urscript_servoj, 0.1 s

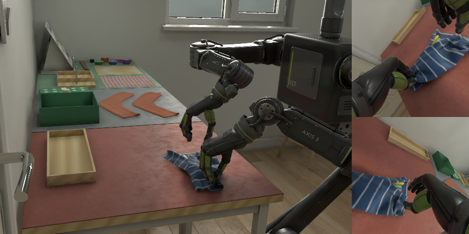R joints 88 5 -91 97 54 -106 114, 466 37 64, -1 0 -100, 90 -43 0, 35, tips 15 22 125, 21 72 126, 4 72 125, -13 73 121, -28 74 109. L joints 38 51 -34 116 52 -72 20, 492 217 31, 6 -3 -100, -91 41 -7, 0, tips 16 -38 125, 22 -51 126, 4 -48 126, -12 -47 122, -28 -49 109. Torso joints 310. Base. Camera 874 1030 476, -31 -90 -31, -95 31 4
servoj([1.5317, 0.0852, -1.5837, 1.7005, 0.9495, -1.8509, 1.9825]) # right
rq_move(163) # right
set_thumb([0.015, 0.022, 0.125]) # right
set_index([0.021, 0.072, 0.126]) # right
set_middle([0.004, 0.072, 0.125]) # right
set_ring([-0.013, 0.073, 0.121]) # right
set_little([-0.028, 0.074, 0.109]) # right
servoj([0.6554, 0.8930, -0.5993, 2.0181, 0.9121, -1.2560, 0.3443]) # left
rq_move(255) # left
set_thumb([0.016, -0.038, 0.125]) # left
set_index([0.022, -0.051, 0.126]) # left
set_middle([0.004, -0.048, 0.126]) # left
set_ring([-0.012, -0.047, 0.122]) # left
set_little([-0.028, -0.049, 0.109]) # left
set_torso([0.310])
set_base([0.000, 0.000, 0.0000])

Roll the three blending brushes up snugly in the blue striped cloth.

servoj([1.5815, 0.0457, -1.6435, 1.6440, 1.0248, -1.8486, 2.0892]) # right
set_middle([0.004, 0.071, 0.125]) # right
set_ring([-0.012, 0.072, 0.121]) # right
servoj([0.6624, 0.8939, -0.6004, 2.0204, 0.9168, -1.2613, 0.3476]) # left
set_thumb([0.016, -0.056, 0.119]) # left
set_index([0.021, -0.042, 0.122]) # left
set_middle([0.005, -0.042, 0.123]) # left
set_torso([0.306])
set_base([0.000, 0.000, 0.0001])
